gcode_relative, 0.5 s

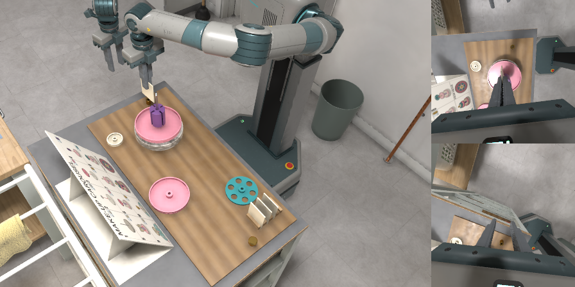R 627 -251 141, 0 0 -100, -96 -26 0, 40. L 629 -17 223, 0 0 -100, -100 -9 0, 3. Base. Camera 1101 863 1175, -42 -45 -79, -78 62 6

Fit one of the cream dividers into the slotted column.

T2 G91 G1 X0.2 Y-1.3 Z-11.9 A-0.4 B-0.2 C0.0 S0.3
